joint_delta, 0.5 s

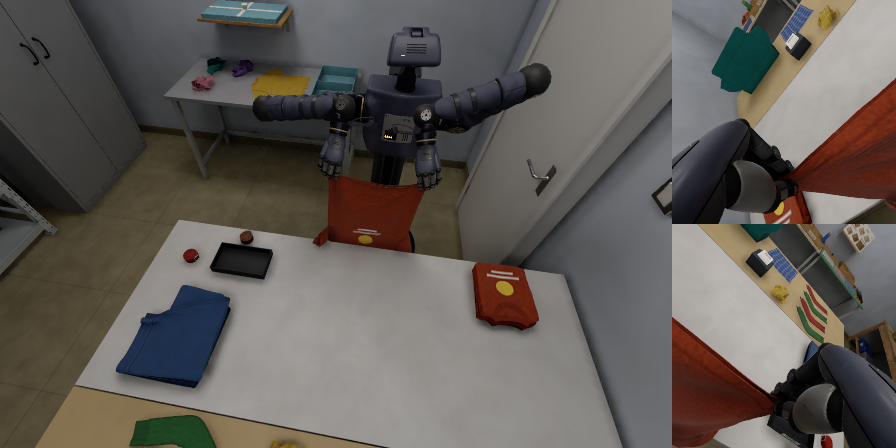R joints 109 56 -78 132 77 -100 69, 437 -210 1185, 2 -14 -99, 100 -1 2, 0, tips 14 45 124, 23 53 126, 4 45 123, -13 47 121, -28 49 109. L joints 145 24 -116 123 93 -78 86, 438 93 1185, 2 26 -97, -100 1 -2, 0, tips 15 -40 125, 21 -51 126, 3 -47 125, -12 -47 122, -28 -49 109. Torso joints 730. Base. Camera 1227 -86 1908, -62 -9 -78, -16 99 2

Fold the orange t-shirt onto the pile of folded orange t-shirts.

R509435482481489496546500t505532482i496477489m501495497r500500500l500500500 L504556477520467503470500t505465482i498521490m502508495r500500500l500500500 T501 B500500500
